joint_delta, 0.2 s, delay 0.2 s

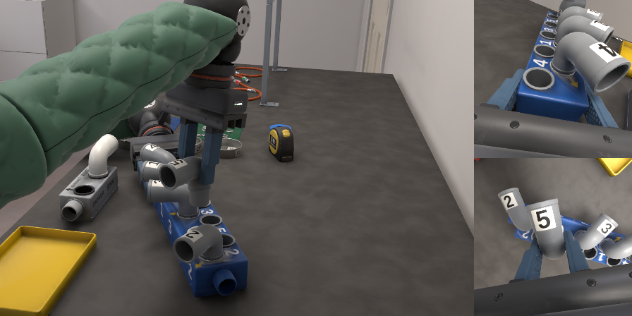R joints 118 77 -106 90 -83 110 11, 674 -703 149, -16 -1 -99, -2 100 0, 30. L joints 74 -19 -68 40 130 -67 102, 786 -529 31, -46 -84 -28, -88 48 0, 75. Torso joints 450. Camera 189 -1194 461, 70 60 -39, 66 -75 4

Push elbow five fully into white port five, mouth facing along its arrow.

R475507497506499472539470 L499501499499499500499490
